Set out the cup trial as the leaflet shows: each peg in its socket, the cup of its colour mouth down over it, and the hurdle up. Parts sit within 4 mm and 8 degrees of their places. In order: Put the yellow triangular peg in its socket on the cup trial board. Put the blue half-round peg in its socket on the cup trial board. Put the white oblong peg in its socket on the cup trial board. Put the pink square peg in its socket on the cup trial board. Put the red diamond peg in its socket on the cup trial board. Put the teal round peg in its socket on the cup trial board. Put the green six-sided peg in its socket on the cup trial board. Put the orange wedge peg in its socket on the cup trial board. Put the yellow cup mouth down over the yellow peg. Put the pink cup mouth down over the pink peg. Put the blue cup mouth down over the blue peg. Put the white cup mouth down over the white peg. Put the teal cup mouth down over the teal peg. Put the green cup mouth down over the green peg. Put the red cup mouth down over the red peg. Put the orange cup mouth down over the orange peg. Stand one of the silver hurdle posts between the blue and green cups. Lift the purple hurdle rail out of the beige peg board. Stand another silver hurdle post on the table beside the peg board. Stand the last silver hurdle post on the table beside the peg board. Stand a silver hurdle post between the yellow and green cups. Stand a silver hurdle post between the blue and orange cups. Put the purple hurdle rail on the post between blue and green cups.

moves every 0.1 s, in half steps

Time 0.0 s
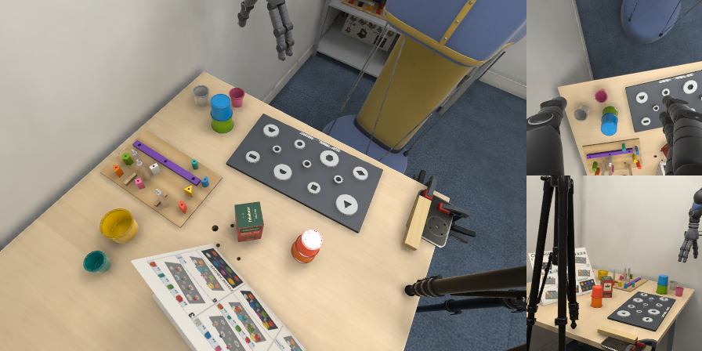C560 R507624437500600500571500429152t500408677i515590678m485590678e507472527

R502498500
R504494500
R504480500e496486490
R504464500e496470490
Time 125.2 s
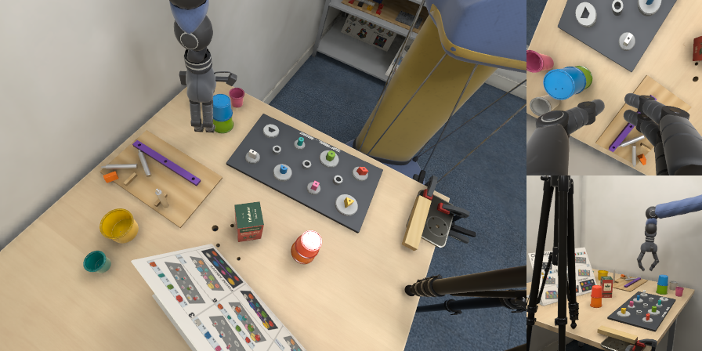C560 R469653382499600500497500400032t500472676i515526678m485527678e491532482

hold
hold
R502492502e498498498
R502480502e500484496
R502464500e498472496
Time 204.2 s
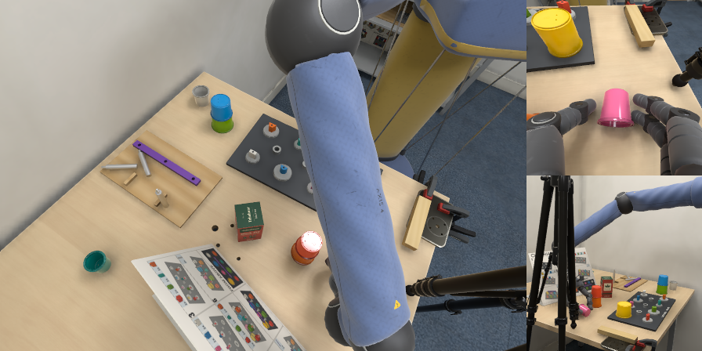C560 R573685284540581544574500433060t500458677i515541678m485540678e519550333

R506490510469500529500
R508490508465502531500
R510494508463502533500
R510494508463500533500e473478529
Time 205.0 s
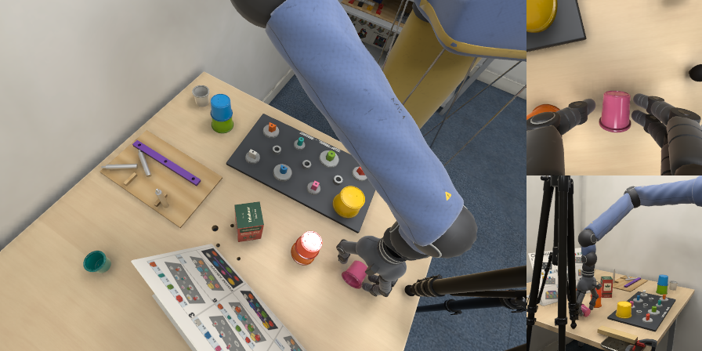C560 R575684286494600493574499432062t500457677i515541678m485541678e506541346

R508500510465500535500
R508500512465502535500
R508502510465502535500e547520449
R506502510465500535500e563526439
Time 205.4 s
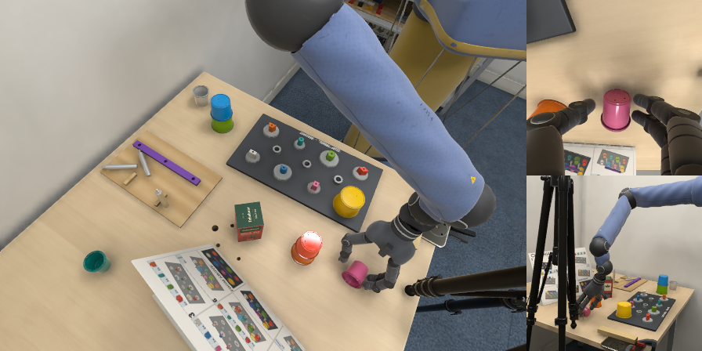C560 R575684287470590467573499432062t500457677i515541678m485541678e513544339

R506502508467500535500e579536428
R506504508473500531500
R506502504478500522500
R502500504488500514500
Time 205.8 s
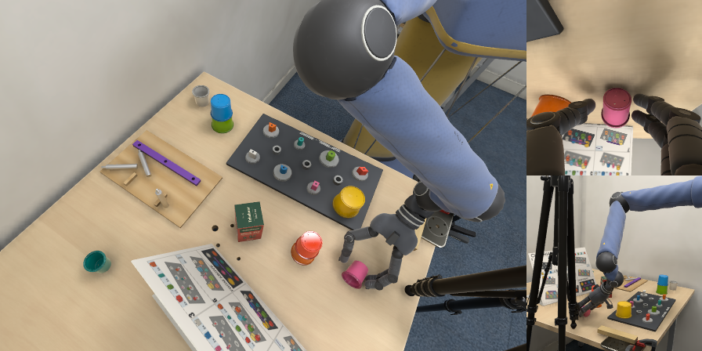C560 R576685287456576451573499432062t500457677i515541678m485541678e528551326

hold
hold
hold
hold
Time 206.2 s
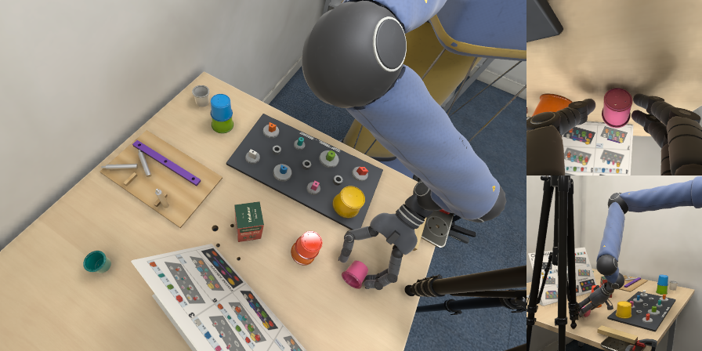C560 R576685287455575451573500432062t500457677i515541678m485541678e531552324

R504500498t500501500i500499500m500499500
R502500496500502500500
R502498498
hold
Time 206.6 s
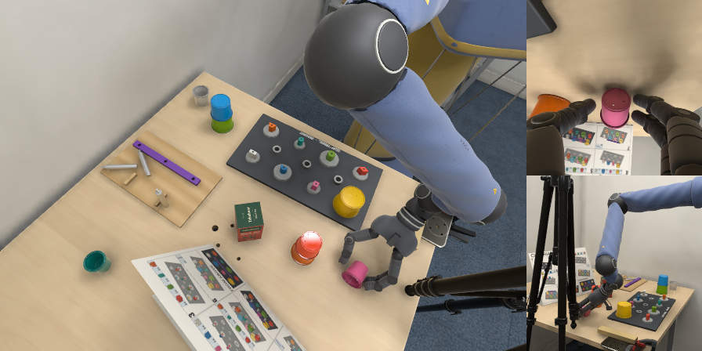C560 R576685286454575452573500431060t500458677i515540678m485541678e531552324

hold
Rt500505500i500495500m500495500
hold
Rt500505500i500495500m500495500
Rt500505500i500495500m500495500
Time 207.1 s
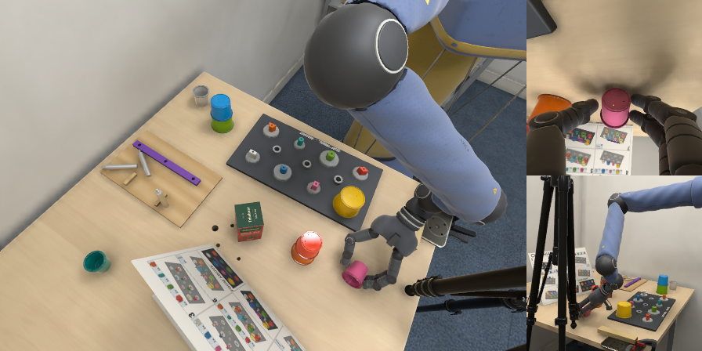C560 R576685286454575452573500431051t500463677i515536678m485536678e531552324

Rt500505500i500495500m500495500
Rt500505500i500495500m500495500
Rt500505500i500495500m500495500
Rt500501500i500499500m500499500
Rt500504499i500498499m500498499
Rt500507498i500495499m500495499
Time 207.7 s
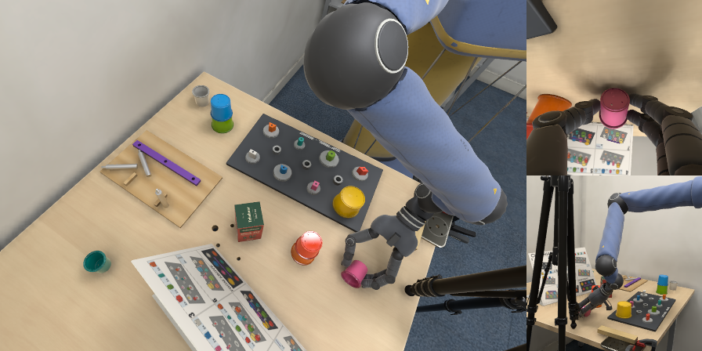C560 R576685286454575452573500431043t500467677i515532678m485532678e531552324

Rt500510497i500493498m500493498
hold
Ri500492498m500492498
hold
hold
Rt500509498
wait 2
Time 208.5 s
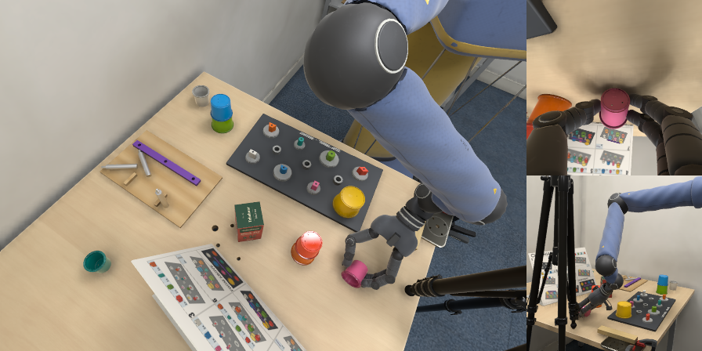C560 R576685286454575452573500431040t500468676i515531678m485531678e531552324

R502486502e500482496
R500470504502500500500e496466496
R494446518510498492500e447444533
R487432532518496484500e401432574
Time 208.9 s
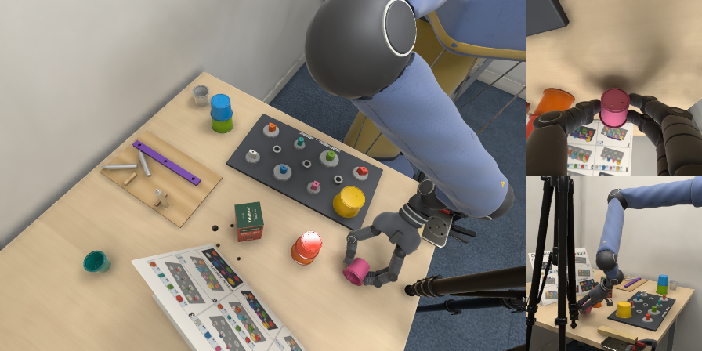C560 R575679288456577454573501432040t500468676i515531678m485531678e528545325

R481444542524496478500
R481466546528496475500
R481476546529494473500
R477478552535492469500
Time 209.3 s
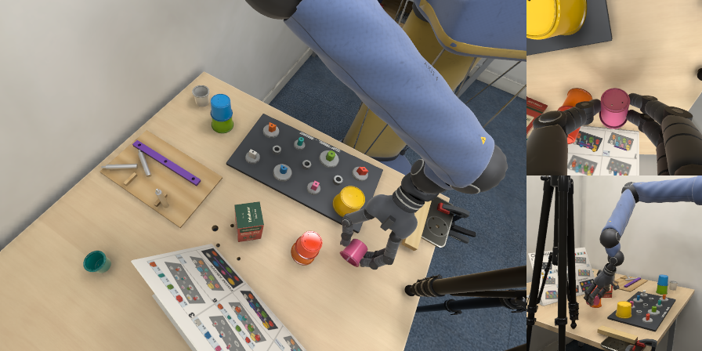C560 R571671298472591469576501435040t500468676i515531678m485531678e506535346

R473480559539492465500e410474624
R471480561539492465500
R473480561541492465500
R471482561543494467500
